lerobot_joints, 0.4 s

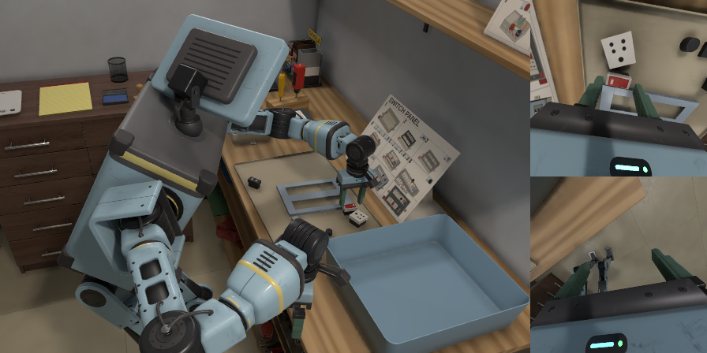R joints 132 72 -92 124 -80 97 -127, 401 -335 193, 0 0 -100, 0 -100 0, 110. L joints 98 33 -68 78 71 -97 -33, 598 230 57, 0 0 -100, -96 -28 0, 54. Torso joints 396. Base. Camera 332 -991 1027, -2 81 -59, 100 5 4
{"right_j1.pos": 131.9, "right_j2.pos": 72.0, "right_j3.pos": -91.9, "right_j4.pos": 124.1, "right_j5.pos": -79.5, "right_j6.pos": 97.1, "right_j7.pos": -127.2, "right_grip.pos": 100, "left_j1.pos": 97.9, "left_j2.pos": 32.8, "left_j3.pos": -68.0, "left_j4.pos": 78.0, "left_j5.pos": 71.3, "left_j6.pos": -96.7, "left_j7.pos": -33.0, "left_grip.pos": 49, "t1.pos": 395.6, "forward.pos": 0.0, "left.pos": 0.0, "turn_left.pos": 0.0}

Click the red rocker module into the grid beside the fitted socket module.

{"right_j1.pos": 131.9, "right_j2.pos": 72.0, "right_j3.pos": -91.9, "right_j4.pos": 124.1, "right_j5.pos": -79.5, "right_j6.pos": 97.1, "right_j7.pos": -127.2, "right_grip.pos": 100, "left_j1.pos": 96.3, "left_j2.pos": 32.6, "left_j3.pos": -68.4, "left_j4.pos": 77.1, "left_j5.pos": 70.2, "left_j6.pos": -95.0, "left_j7.pos": -33.5, "left_grip.pos": 49, "t1.pos": 395.5, "forward.pos": -0.1, "left.pos": 0.0, "turn_left.pos": 0.0}
